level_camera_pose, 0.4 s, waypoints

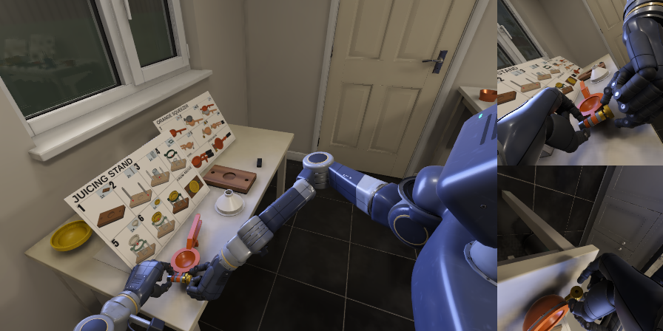R -171 630 369, -84 43 33, -7 51 -85, 18, tips 15 24 125, 15 70 125, 7 43 74, -10 40 66, -21 40 60. L -235 625 376, 19 86 48, -8 50 -86, 4, tips 16 -33 124, 16 -59 125, 7 -45 63, -10 -43 56, -22 -42 51. Base. Camera 671, -2 57 82, 100 3 0
R457657342416543533493551415018t500500500i500500500m500500500r500500500l500500500 L441656344519586548492550414004t500500500i500500500m500500500r500500500l500500500 B500500500

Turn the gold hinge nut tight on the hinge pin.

R456657342418524552496588452018t501500500i501499500m499500500r500500499 L441656344519586548492550414000t504472488i506528486
